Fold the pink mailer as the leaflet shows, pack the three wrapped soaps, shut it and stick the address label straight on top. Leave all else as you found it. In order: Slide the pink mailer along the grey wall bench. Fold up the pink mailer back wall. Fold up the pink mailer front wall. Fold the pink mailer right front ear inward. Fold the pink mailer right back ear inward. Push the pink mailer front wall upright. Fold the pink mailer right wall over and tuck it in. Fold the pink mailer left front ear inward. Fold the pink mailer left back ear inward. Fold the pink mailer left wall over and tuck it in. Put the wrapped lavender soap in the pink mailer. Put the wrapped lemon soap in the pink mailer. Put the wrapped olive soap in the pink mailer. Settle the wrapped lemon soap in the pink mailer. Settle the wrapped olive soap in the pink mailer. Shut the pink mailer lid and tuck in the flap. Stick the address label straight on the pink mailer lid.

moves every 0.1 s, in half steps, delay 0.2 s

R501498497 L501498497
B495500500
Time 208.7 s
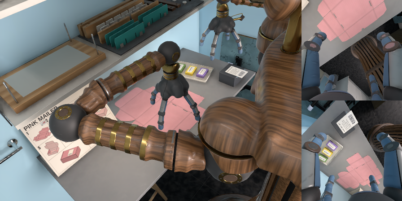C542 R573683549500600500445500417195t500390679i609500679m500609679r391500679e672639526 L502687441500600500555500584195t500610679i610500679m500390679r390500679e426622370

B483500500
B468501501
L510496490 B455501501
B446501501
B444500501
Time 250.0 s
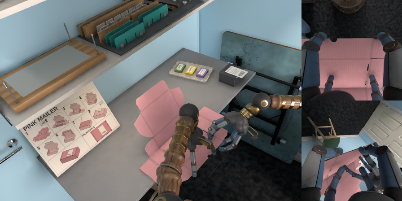C542 R548749442424558471446418480081t500449679i549500679m500550679r450500679e705714451 L517754428501600498501498400195t500609679i610500679m501388678r389501678e490682328

R491450500503500494500t500503500 Lr515498505
R487452505502500492500 Lm497530508
R481456511505500488500t500506499
R473462517507500487500 Lm496531508r515497505
R466468521507500487500t500508498 Lr516497505
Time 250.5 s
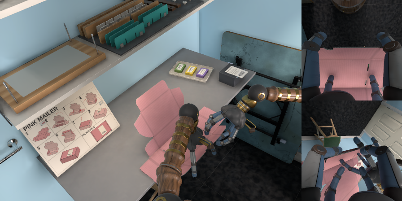C542 R545738444428564472440423478084t500446680i549500679m500550679r450500679e699709460 L518754428501600498501498400195t500609679i610500679m501388678r389501678e490682328

R464476525507502487500
R461482529507502487500t500509498 Lm496532508
R459490530507500487500t500509498
R459500530507498487500t500508498 Lm496532508r516497505
R463510528507500487500t500506498 Lm496533508
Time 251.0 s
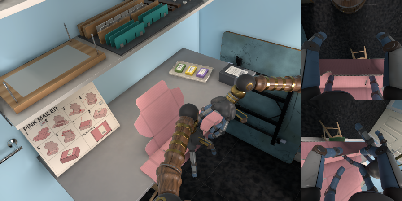C542 R536732451437573476431432475079t500451679i549500679m500550679r450500679e683699472 L518754428501600498501498400195t500609679i610500679m500388678r389501679e490682328

R465516527508500489500t500504498 Lr517497505
R471520521507500492500t500502499
R476520518504500495500t500501500 Lm496534508r517496505
R485516513503500496500t500499501e479490507
Rt500497501 Lr517496505
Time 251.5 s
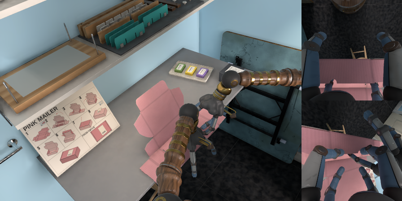C542 R528736458444580478425440472075t500455677i549500679m500550679r450500679e670694477 L517754428501600498501498400195t500609679i610500679m500389678r390501679e490682328

R505498497502500503500 Lm496535508
R522486483499500510500t500495501 Lm496535508
R539480471497500515500t500495502
R549482461494500517500t500495502
R560494459494498515500t500496501e578536463 Lm496535507
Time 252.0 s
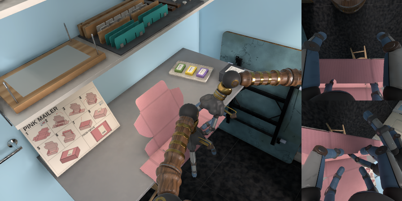C542 R532734455441577478427437473077t500453678i549500679m500550679r450500679e676696475 L517754428501600498501498400195t500609679i610500679m500389679r390500679e490682328

R572508464t500497501e582524466
R574510472503492501500t500498500
R563502478509480495500t500501500
R553496484514472492500 Lm496535507
R548494487516468491500
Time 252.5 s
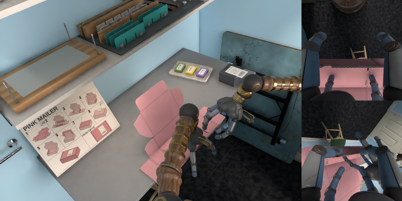C542 R549733447438574475433433468081t500449679i549500679m500550679r450500679e695700469 L518753428501600498501498400195t500609679i610500679m500390679r390500679e490682328

R537496488510474494500 Lr516496505
R519498494505488497500
Lm496535508
hold
hold
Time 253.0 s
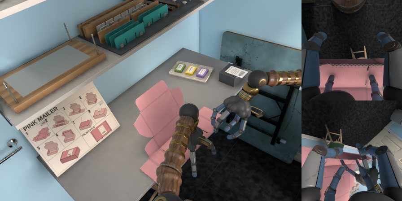C542 R557732445445579472438439451080t500450679i549500679m500550679r450500679e698693472 L518753428501600498501498400195t500609679i610500679m500390679r391500679e490682328

hold
R507506512507486501500
R513510527514472501500 Lm496536508
R514512533515468503500
R514512533515470503500
R516512532516470500500
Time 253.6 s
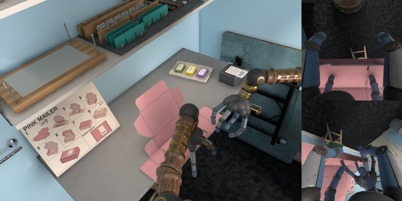C542 R559734450449580469447443437080t500450679i549500679m500550679r450500679e699689475 L518753428501600498501498400195t500609679i610500679m500390679r391500679e490682328

R516512532516468500500e496466521 Lr515496505
R515512531517468502500
R514510533517470502500
R514510533517470502500
R516510532517468502500 Lm496537508
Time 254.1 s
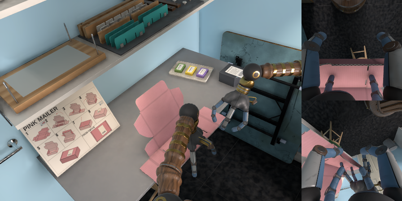C542 R564738459457584468470453417080t500450679i549500679m500550679r450500679e698681479 L518753428501600498501498400195t500609679i610500679m500390679r391500679e490682328

R515512531516468500500
R513512532514470501500
R510514534514472501500
R504516532514474501500
R486524528512482500500e472490511
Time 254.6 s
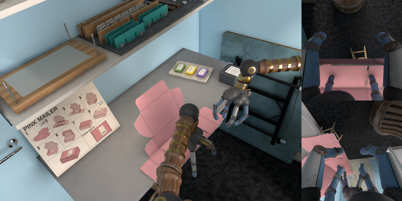C542 R569742469465588469498466406080t500450679i549500679m500550679r450500679e697677481 L518753428501600498501498400195t500609679i610500679m500390679r391500679e490682328

R468530532508490502500e458498512
R447520544504494507500
R432504554504498511500
R423496546511502503500 Lm497537507
R421496524517504490500e402464525 Lm497536507r514496504
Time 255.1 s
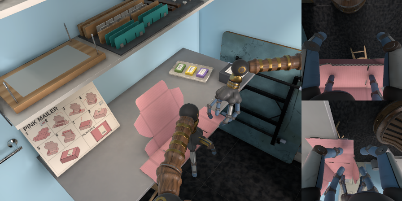C542 R558747480464588470510472404081t500450679i549500679m501550679r450500679e686677484 L518753428501600499501499400195t500609679i610500679m500391679r391500679e490682328

R434496480521504481500e400448526
R450496443527504478500 Lm498533506
R455500431527504478500m498500500 Lr512497503
R449502434523504480500 Lm498531506
R449506437518504483500 Lm498528506
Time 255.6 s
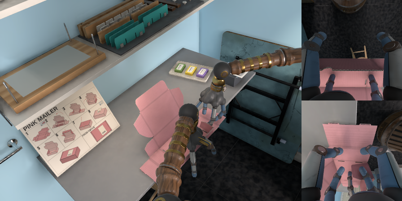C542 R542746476478597489504490401079t500450679i549500679m501549679r450500679e661666489 L517753428501600499501499400194t500609679i610500679m499396680r393499680e490682327

R457504444515502487500e407478490 Lm498527506r510498503
R478502464 Lm498526506r509498503
R500500491502500499500m500502501 Lm498524506r509499503
R534498531489502509500 Lm498524506r508499503
R560496562480502518500 Lm499523506r507500503
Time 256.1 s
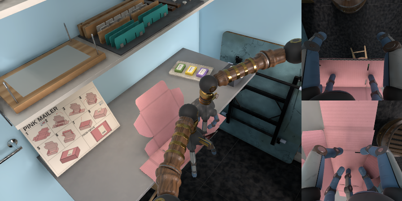C542 R534747465487599500502500400079t500450679i549500679m499549679r450500679e644662488 L517753428501600499501499400194t500609679i610500679m499395680r393498680e490682328

R575496577477506524500e642536503 Lm499522506
R571496573479508523500m501500500 Lm499521505r506500502
R543496544487506514500 Lm500519505r506501502
Lm501518505
Lm501517505r506501502
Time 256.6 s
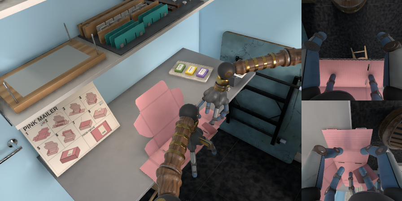C542 R550746482470594484499483401080t500450679i549500679m500550679r450500679e674670488 L518753428502600499501499400194t500609679i610500679m498396681r392498680e490682327

Lm501516504
R500500500500500500500 Lm501515504r504502501
Lm501514504r504503501
Lm501513504r503503501
R509500511496508500500 Lm502512503r503503501
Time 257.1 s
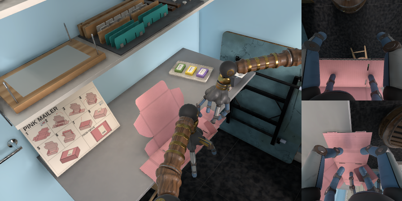C542 R550746481470594484499483401080t500450679i549500679m500550679r450500679e675670488 L518753428502600499501499400194t500609679i610500679m499395681r393498680e490682327

R523502533489520504500 Lm502511503r503504501
R519504551485528506500 Lm503510503r502504501
R502504556486532508500e516520491 Lm503509503
R473502554490532506500e487512498 Lm503508503r501504501
R446500555494534506500e460508502 Lm504507502r501505501
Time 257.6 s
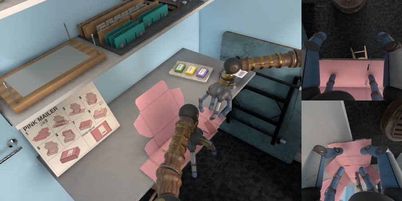C542 R552747491462591481481473406080t500450679i549500679m500550679r450500679e681675486 L518753428502600499501499400195t500609679i610500679m498395681r392499679e490682327

R432500547496532505500 Lm504506502
R431500536496528505500 Lm504506502r501505500
R441502513497520504500 Lm504505502
R450502485501512502500 Lm504504502r500505500
R482500455503508501500e493502499 Lm504503501r500505500
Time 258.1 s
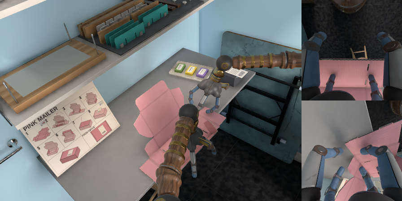C542 R537747502455588487459466415080t500450679i549500679m500550679r450500679e669677486 L517753427502600499501499400195t500609679i610500679m499394680r392499679e490682327

R524500432500508500500e537504497 Lm504502501
R544500432502502499500 Lm504502501
R535500444505490497500 Lm504501501r500504500
R526502456508484493500r502500499 Lm505501501
R520502459508482493500r502501499 Lm505501501
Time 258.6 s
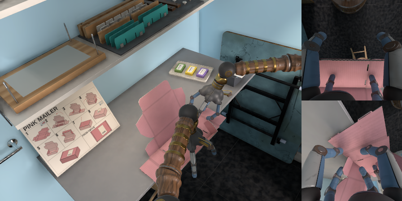C542 R540747488455589490457469415080t500450679i549500679m500550679r449499679e675678485 L518753427502600499501499400195t500609679i610500679m499393680r390500679e490682327

R505504468508480491500 Lm505500501
R481502483511478487500r502501499 Lr501504501
R466502492513478486500m501500499 Lm505499500
R460502495514478488500r501502500
R464502488514478488500
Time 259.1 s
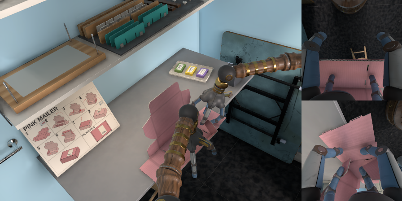C542 R540748482465593492471481406080t500450679i549500679m500550679r451499678e668672487 L518753427502600499501499400195t500609679i610500679m501390679r389501679e490682327

R470502480514480488500r499503501e432468506
R475504475511480487500 Lm503502501r502502501
R475502475511480487500r498503501 Lr503502501
R467502475514478488500r498502500
R457502472514474485500r498501500 Lm502503501r503502501
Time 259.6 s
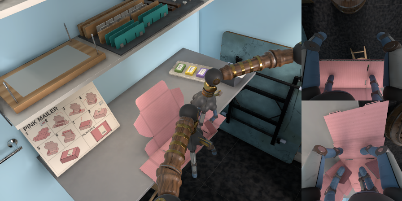C542 R532749477477597497488494401080t500450679i549500679m500550678r452501679e651665488 L518753427501600498501498400195t500609679i610500679m501389679r389501679e490682328

R461502476511478487500
Rr498500501 Lm502504501
R510486510r498499501 Lm501504502r503502501
R536462528e536476514 Lm501505502
R535460526e536474514
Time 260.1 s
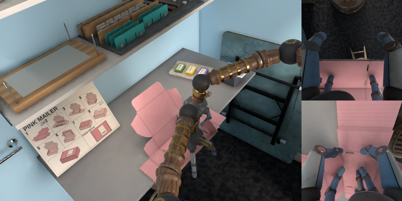C542 R527748474485599502502502400080t500450679i549500679m500550678r450502679e639661487 L517754427501600498501498400195t500609679i610500679m501388678r390501679e490682328

R517480514r500499500 Lm501506503r504501501
Lm501506503
Lr505501502
Rr501499499 Lm501507503
Lm500507503
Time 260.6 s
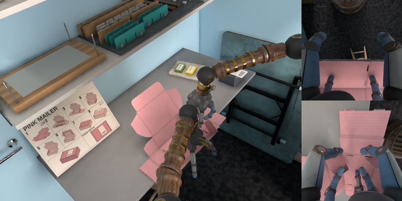C542 R531743477485599502502502400080t500450679i549500679m500550678r450500679e644657489 L518754427502600498501498400195t500609679i610500679m501389678r389501678e490682328

hold
R501502502 Lm500508503
Lr505500503
Lr506500503
Lm500508504
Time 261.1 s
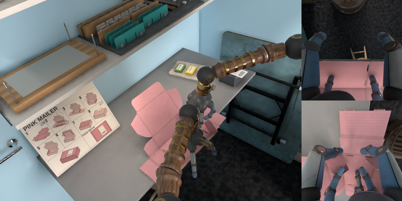C542 R531743478485599502502502400080t500450679i549500679m500550678r451500678e644657489 L518754427502600498501498400195t500609679i610500679m501389678r389501678e490682328

Rr499500500
R500496500 Lm499509503
R509472504r499501501 Lm499509503r506500502
R519450505500502500500t500504499i497500500m500498500r502500500 Lr507500502
R523446501496506497500t500506499i495500500m500496500r504500500 Lr507499502
R519456494491510496500t500505500r505500500e510478506 L502526495483500494500m499510504
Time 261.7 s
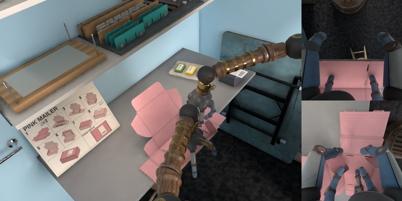C542 R533739478485599502502502400080t500450679i549500679m500550678r450500679e647655490 L518753427501600498501498400195t500609679i610500679m501389678r389501679e490682328

R516464488488514495500t500504500i496500500m500496500r504500500 L502514495492500498500m499510504
R514468485487516493500m500496500r503500500 L501492493501500502500
R515470482485518494500t500505498i492500498m500492498r508500498 L499452489500500500500r507498503
R510472476489514492500t500500501i499500500m500499500r501500500 L493416488m499503501r502499501e482456505
R480488461500496488500t500503499i495500499m500496499r505500499 L488408486498504497500m500495498r496500499
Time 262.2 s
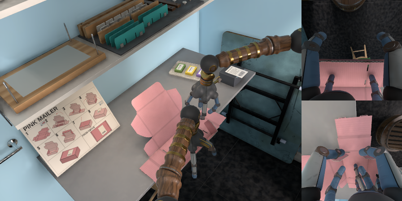C542 R537728476488599495490493401067t500457678i543500679m500544678r456500679e650651491 L517752427499600502501502400193t500609679i610500679m500396682r394500680e488682325

R445506446511480487500t500498501i503500501m500502501r498500501 L479420482502512495500t500497500i496500500m500496497r499501498
R429526439514478488500e384492469 L460442474507518492500t500495500i495500500m500499497r501501498
R435540442511484491500i503500501e396500467 L449458471512524489500t500495500i495500500
R451558454507490496500 L446464469514528488500t500496500i495500500m500503499r504500499
R467576466 L448466469514530488500t500497500i495500500m500504500r504500500
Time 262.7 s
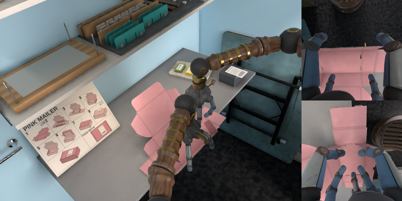C542 R527730465499600498497498400065t500458679i542500679m500542678r458500679e628648486 L511732422504600505491505401190t500605679i605500679m500396679r396500679e483673316

R484590479 L448466472514530488500t500497500e491494443
R497590490501500502500 L445470476514528488500t500501500r502500500e493494451
R501566497 L436478483515528489500t500495501i490500502m500511502r512500502e497498465
R503538498 L429486496515530489500t500499500i500500499m500501500r501500500e498500485
R502524499 L422494507514530488500t500496500i495500501m500506501r505500501e499498507
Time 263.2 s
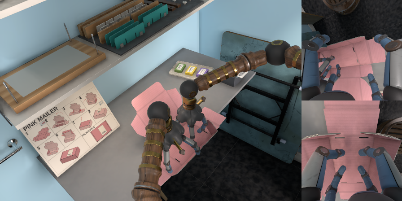C542 R521751458501600500500500400066t500457679i543500679m500543678r458500679e620660481 L496723416519597515465521409182t500602679i599500679m500400679r401500679e480672301

R502528499 L416500518514528488500t500501499i505500499m500495499r494500499e500496525
R502528499r499500501 L413506524515528489500e501492538
Rm499500501 L413506528516528491500
Rt500502500i497500500m499498500r502500500 L419508532513528490500t500501500
Rt500505498i493500498m499493498r507500498 L431508536513526490500
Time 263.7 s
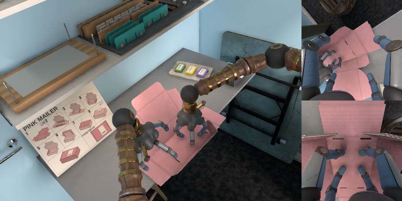C542 R521753458500600501500501400065t500458678i543500678m501543678r458500678e620660480 L473722419535591521445538426178t500599679i599500679m500401679r401500679e480670307

Rt500507498i489500497m499490497r510500497 L450508542512522493500
Rt500507498r510499497 L464508543510518497500
Ri493499498m500494498r507499498 L472508541508518498500
Ri497499500m500498500r502500500 L489504538511512491500
Rt500501501i502500501m500501502r498500501 L514504533514502485500
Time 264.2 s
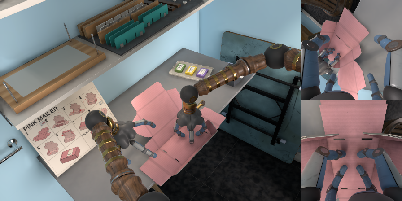C542 R520754459500600502500502400052t500462676i534501675m500534675r468500675e620660480 L458724429548585522435552445180t500600679i599500679m500400679r400500679e484664330

Rt500499502i505500502m500504503r495500502 L529502527518496479500
Rt500498502i506500503m500506503r493500503 L533502523520496475500
R504522491t500497502i506500503m500507503r493500503 L526502518516496480500
Ri507500503m500508503r493500503
Rt500497502r492500503
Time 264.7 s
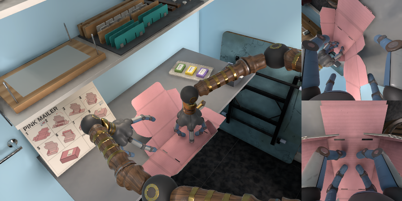C542 R520754459500600503500503400050t500462676i533500675m500532675r467500675e620660480 L463724438563570533445571455180t500600679i599500679m500400679r400500679e488669336

Ri508500503m500508503 L503498501
Rt500496502
Rm500508503r492501503 L511500491505498497500e495506487
L525498479516494488500e491542443
L533498470524492482500
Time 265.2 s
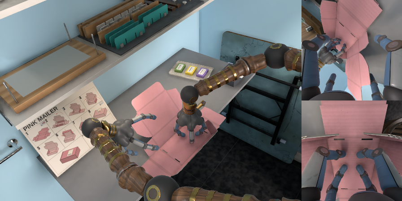C542 R520754459499600502500502400053t500462676i534499675m500534675r466499676e620660480 L464724439564568535447573456180t500600679i599500679m500400679r400500679e487670334

Ri508500503 L534498467528490480500
L536496470528490480500
Rt500498502i506501503m500506503r494501502 L536496470528490480500
Rm500505503r495501502 L541502470521490488500
Ri505501502 L547508469509488504500e530562426
